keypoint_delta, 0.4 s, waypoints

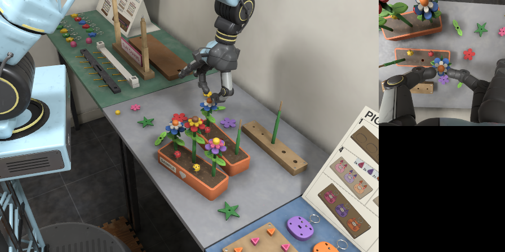R 74 627 930, -20 97 -12, -53 0 85, 22, tips 0 -24 158, 30 123 158, 0 21 161, -30 124 157. Camera 794, 1 63 78, 100 -2 0

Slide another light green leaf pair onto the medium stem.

R452497493519502511513502495t500500500i500501499m500500500r500500500
